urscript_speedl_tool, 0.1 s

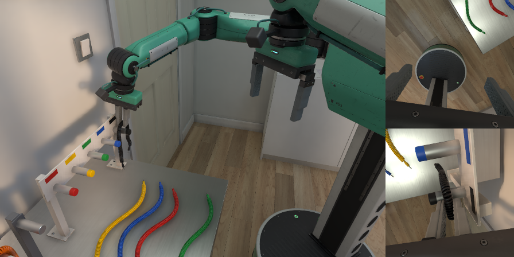R -230 450 728, -17 98 5, -95 -17 27, 12. L 171 243 476, 0 100 0, -48 0 88, 110. Camera 663, 1 55 84, 100 -1 0

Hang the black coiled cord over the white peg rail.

speedl(in_tool([-0.015, 0.002, 0.026, 0.00, 0.00, 0.00]), a=5) # right
rq_move(255) # right
speedl(in_tool([0.000, 0.000, 0.000, 0.00, 0.00, 0.00]), a=5) # left
rq_move(0) # left
